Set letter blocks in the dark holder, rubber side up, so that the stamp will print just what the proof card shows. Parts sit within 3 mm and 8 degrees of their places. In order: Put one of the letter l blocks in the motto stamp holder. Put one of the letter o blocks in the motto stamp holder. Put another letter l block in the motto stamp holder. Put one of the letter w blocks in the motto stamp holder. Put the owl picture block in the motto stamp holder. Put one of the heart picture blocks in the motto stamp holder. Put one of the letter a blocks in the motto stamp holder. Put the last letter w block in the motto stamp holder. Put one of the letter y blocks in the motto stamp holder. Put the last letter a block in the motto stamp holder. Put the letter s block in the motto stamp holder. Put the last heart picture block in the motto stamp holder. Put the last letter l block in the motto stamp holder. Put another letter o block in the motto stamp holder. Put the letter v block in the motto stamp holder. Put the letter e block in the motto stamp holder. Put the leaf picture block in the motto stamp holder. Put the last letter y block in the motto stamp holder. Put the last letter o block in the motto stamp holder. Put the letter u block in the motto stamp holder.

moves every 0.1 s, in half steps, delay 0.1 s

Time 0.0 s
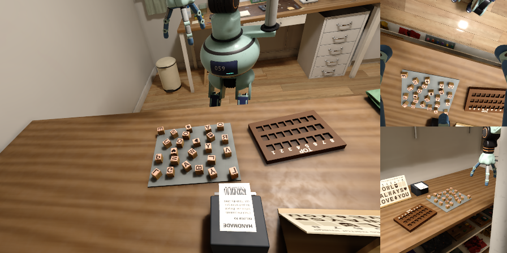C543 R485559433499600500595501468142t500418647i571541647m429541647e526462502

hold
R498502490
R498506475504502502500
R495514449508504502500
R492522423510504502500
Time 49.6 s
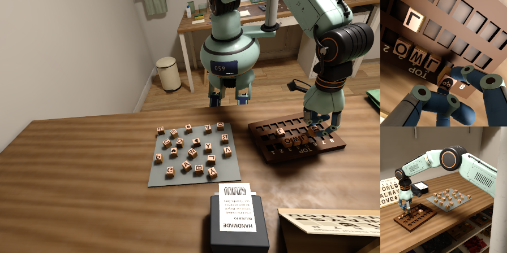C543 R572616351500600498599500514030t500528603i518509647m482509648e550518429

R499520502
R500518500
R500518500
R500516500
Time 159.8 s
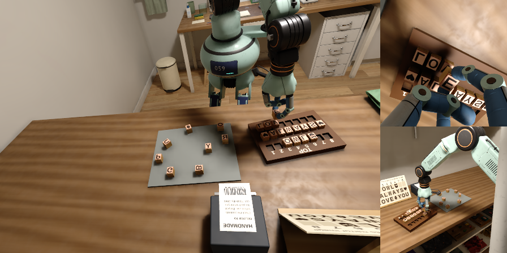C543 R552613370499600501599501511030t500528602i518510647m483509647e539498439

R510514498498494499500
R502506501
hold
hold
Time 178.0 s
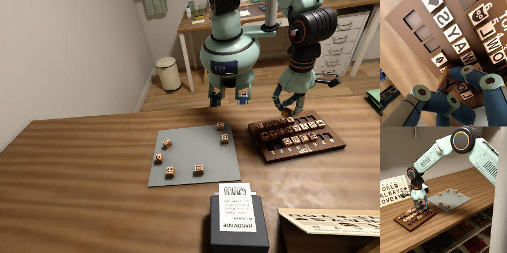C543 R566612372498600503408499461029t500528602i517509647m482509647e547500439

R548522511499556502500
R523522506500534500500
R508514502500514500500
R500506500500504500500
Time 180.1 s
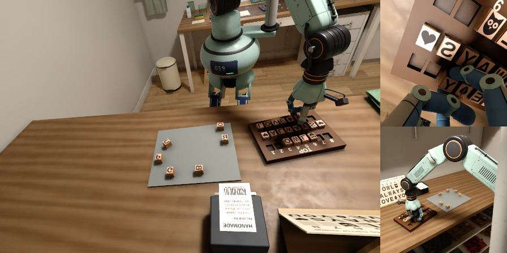C543 R573623373497600503401497490030t500528602i517509647m482509647e552507435

Ri510506500m492505498
Ri512506500m492504499
Ri512505502m498501501
Ri510502504m500500502
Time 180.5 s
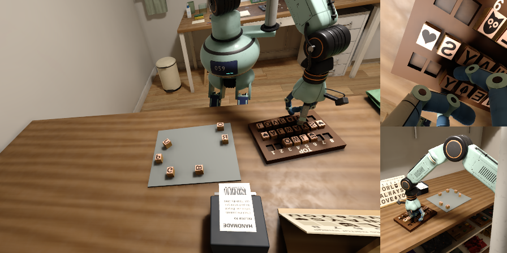C543 R573623373497600503401497490042t500528603i522513645m471515646e552507435

Ri506498504m502499501
Ri501494503
Ri499492502
Ri499491502m501499500
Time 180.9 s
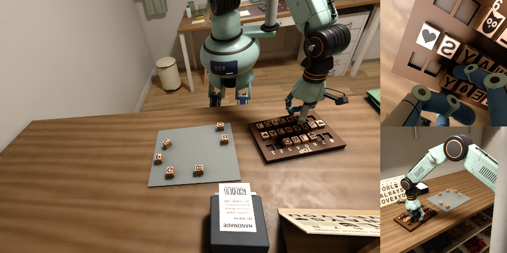C543 R573623373497600503401497490039t500528602i521510647m473514647e552507435

Ri500494501
Ri502499500
Ri504505498
Ri505510499
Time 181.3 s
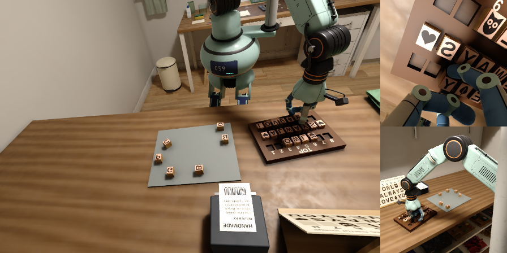C543 R573623373497600503401497490035t500528602i518505647m474514647e552507435

Ri504512498
Ri505513498
Ri506510500
Ri507504502
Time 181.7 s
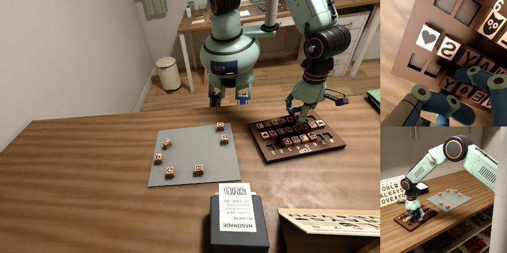C543 R573623373497600503401497490040t500528602i520517644m474514647e552507435

Ri504493503
R500490500i499483502
R498474499500496500500i500482501
R468466503501480498500i498484501
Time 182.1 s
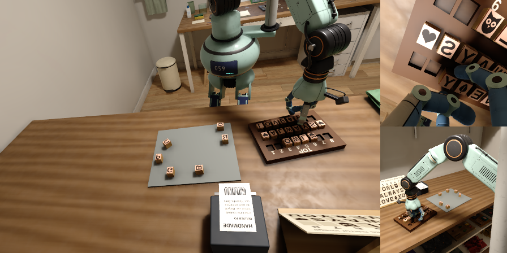C543 R573622373497600503401497489039t500528602i522508647m474514647e551506435

R424466507500458496500i498501500m500501500
R396474509500444496500i498509500
R383482510499438497500i499511500
R380488511501436498500
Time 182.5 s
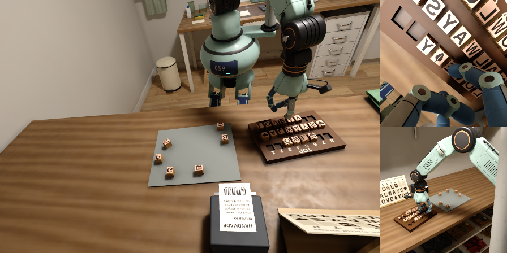C543 R556615374499600502410500457037t500528603i519507647m474514647e543499439

R380492511501436498500
R380494511499436497500
R380494511498436499500i500501500
R386498509498438499500
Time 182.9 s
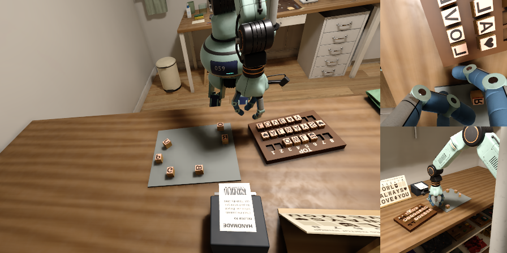C543 R526613377500600501445500416038t500528602i520511647m474514647e526493442

R388504509500440500500
R411510507500450500500
R446516503500466500500
R475514502499482502500
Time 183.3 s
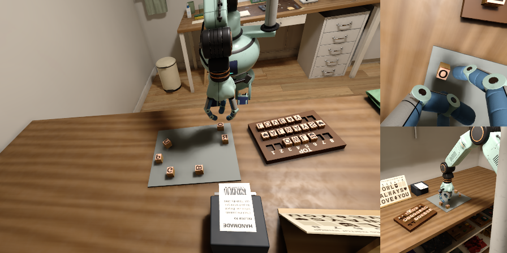C543 R506615379501600500479501402038t500528603i520511647m474515647e517494443

R493506501
hold
R500498500500500500500
hold
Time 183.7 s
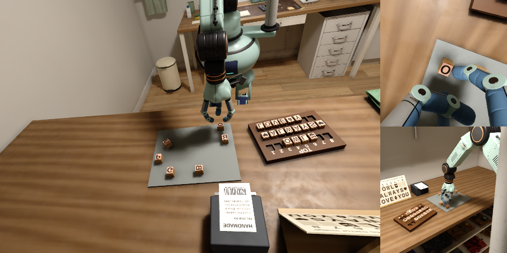C543 R505616379500600500481500402038t500528602i520511647m474515647e517495443

R500500500
R503510503
R507524510
R507530510
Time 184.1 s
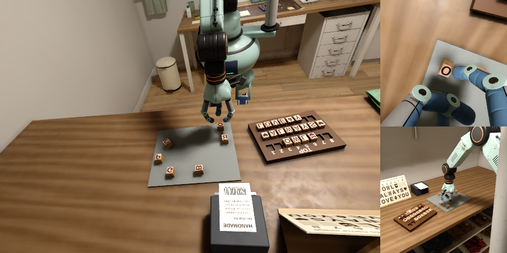C543 R506617380500600500481500402038t500528603i520511647m474515647e517495442

R504530506
R501528503
R500524500
R500516500
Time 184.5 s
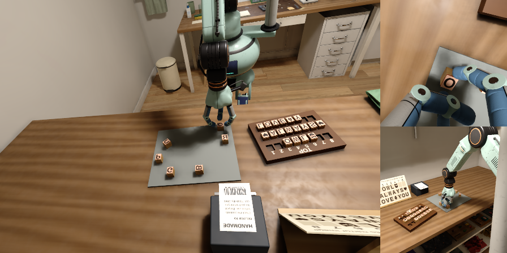C543 R506624381500600500481500402038t500528602i520511647m474515647e516498440

hold
hold
Ri498499500m502500500
Ri497498500m510495500
hold
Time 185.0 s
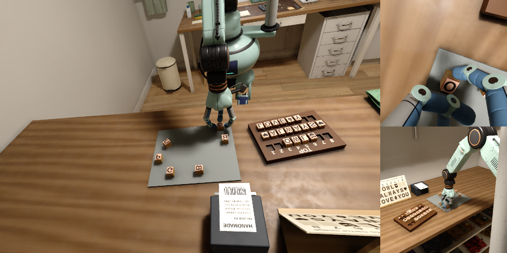C543 R506625381500600500481500402037t500528602i519511647m475515647e516499439

hold
Rm505497499
Ri496500499m507497498
Ri494500498m509497496
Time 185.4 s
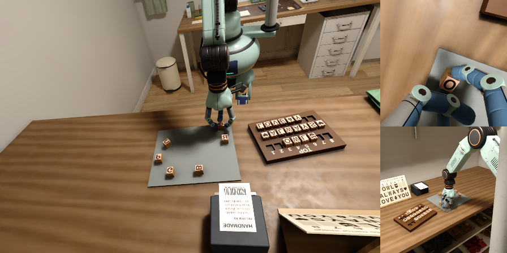C543 R506625381500600500481500402031t500528603i519510647m481510648e516499439

Ri493500497m510497495
Ri491499496m510498494
Ri489499495m510499495
hold
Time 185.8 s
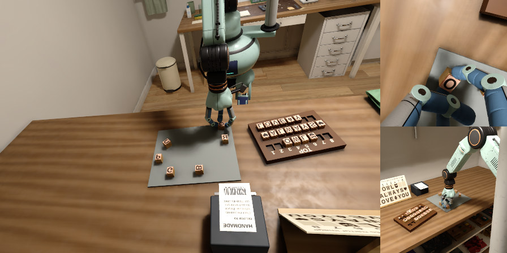C543 R506625381500600500481500402030t500528602i519510647m484508645e516499439

hold
hold
R500482500
R505464498500502500500
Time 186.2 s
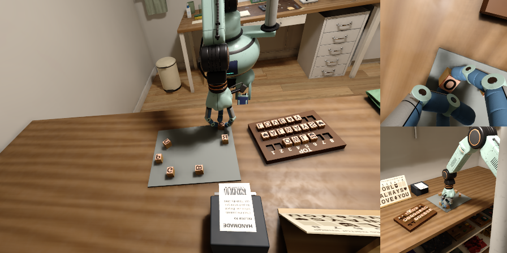C543 R506625381500600500481500402029t500528603i519510646m483508645e516499439

R532450497498516499500
R563446496498532499500
R591458494497544501500
R608476491498550499500
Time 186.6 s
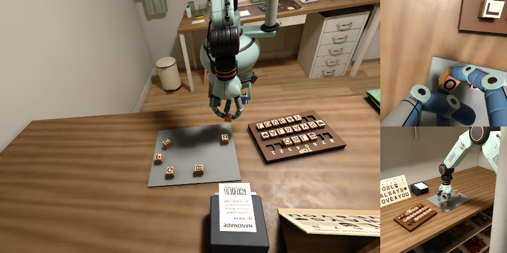C543 R519613380500600498461498408030t500528602i519510646m483508645e523491444

R615488490498552499500
R617492490496554498500
R619494491496554498500
R616496492497554497500
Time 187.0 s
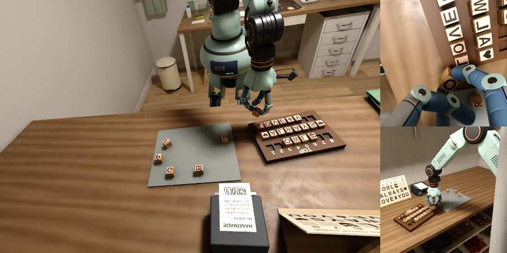C543 R545611377499600496428497431030t500528602i519510646m483508645e535491444

R616498492495554496500
R614502491495552496500
R611508490497550497500
R599518491497546497500
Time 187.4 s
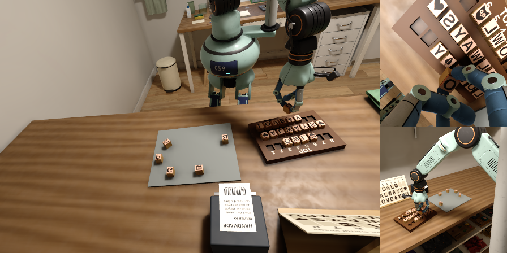C543 R568611375499600494408497460029t500528603i519510646m483508645e545493444

R567524494497534497500
R532524497499520497500
R509516500
R502506501498502499500
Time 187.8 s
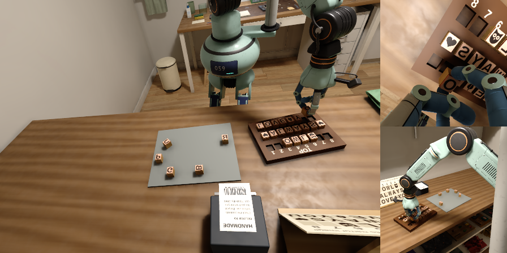C543 R580616374499600493402498481030t500528602i519510646m483508645e553499441

hold
hold
R498510499
R498520499
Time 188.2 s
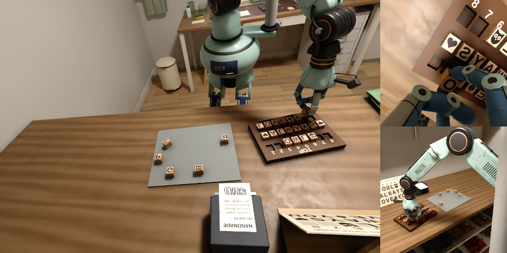C543 R580617374499600492402498481029t500528603i519510646m483508645e553500441

R498520499
R500516500
R500516500
R500516500
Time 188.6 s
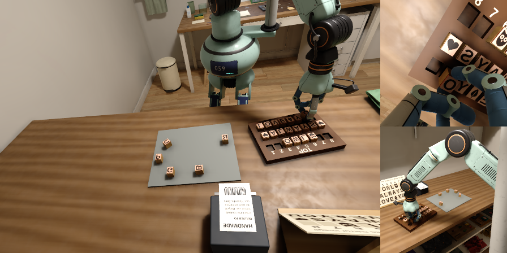C543 R580621374500600492402498481030t500528602i519510646m483508645e554502439

R500514500
R502510501
hold
hold
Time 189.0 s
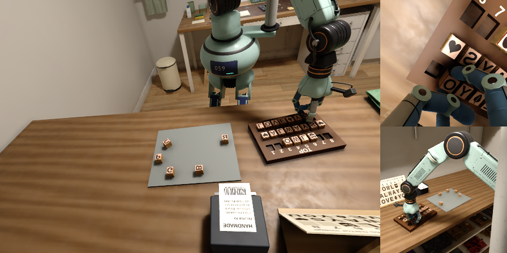C543 R580624374499600492402498481030t500528602i518510646m483508645e554503439

R500500500
hold
Ri505503500m491505500
Ri507504500m491505499
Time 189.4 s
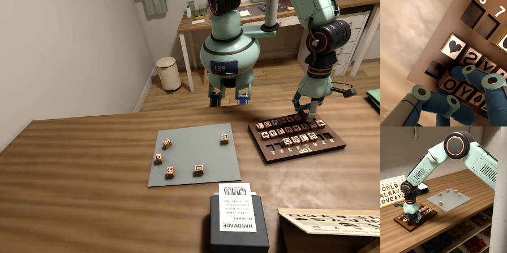C543 R580624374500600492402498481031t500528602i519510646m482509645e554503439

Ri510505500m492505498
Ri504502500m493504500
Ri502501501m498501501
Ri500500502m500500502
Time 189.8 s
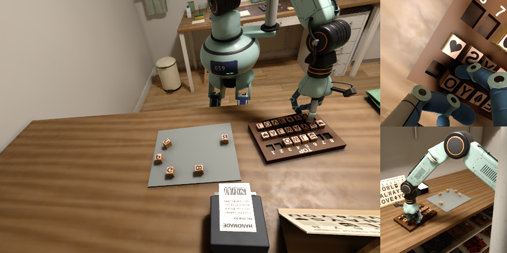C543 R580623374500600492402498481041t500528602i523513646m473514645e554503439

Ri499499503m502499501
Ri498498503
Ri498498502
Ri498498500
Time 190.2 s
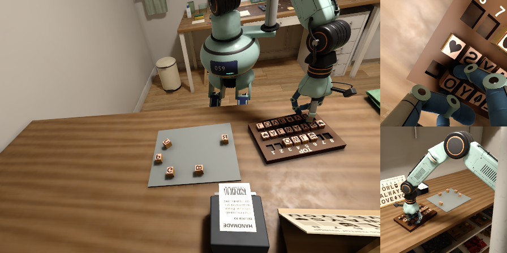C543 R580623374500600492402498481038t500528603i521512648m475513646e554503439

Ri499499498
Ri501501498
hold
R500498500m501501501
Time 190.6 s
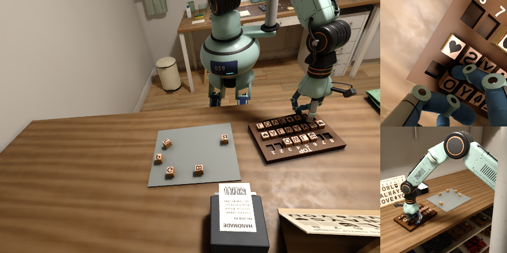C543 R580624374500600492402498481037t500528602i520511647m475513646e554503439

R498482499500498500500i501501500
R487468499499492502500
R449468496501474503500
R409474493503456503500
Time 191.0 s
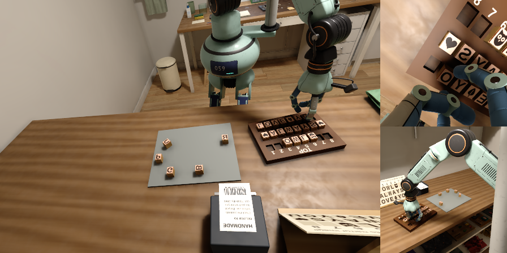C543 R575618374499600492404497472038t500528603i521512647m476514647e551499440

R386482489503448503500
R377488489503444503500
R379492490503442503500
R376492491503442503500
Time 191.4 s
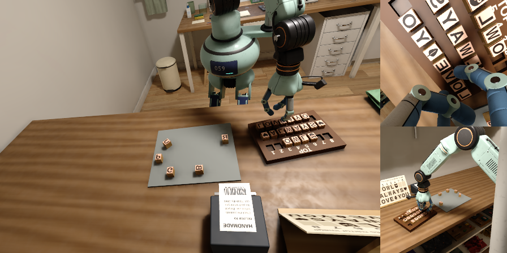C543 R552615372500600494420496440038t500528602i522512647m476514647e541496441

R376494491503442503500
R377494489503442503500
R378496487503442503500
R379498490503442503500
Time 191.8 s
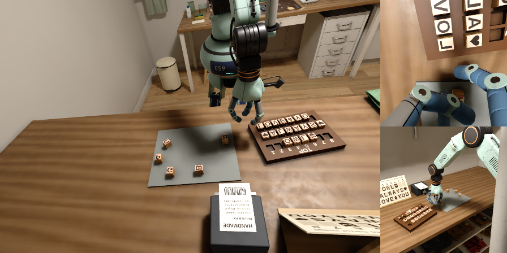C543 R525614370500600496454496412038t500528603i522512647m476514647e527496440

R377498489501442503500
R379496490501442503500
R377496489501442503500
R377498489502442501500
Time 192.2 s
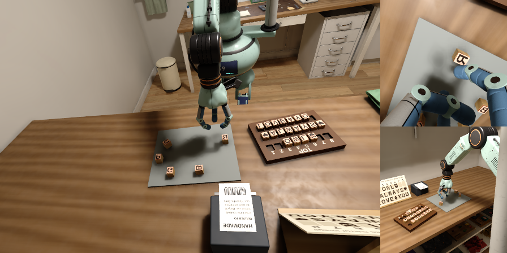C543 R494613368500600497502497400038t500528602i522512647m476514647e511500439

R378500487502442501500
R380502488501442503500
R383506490501444503500
R394510491501450503500
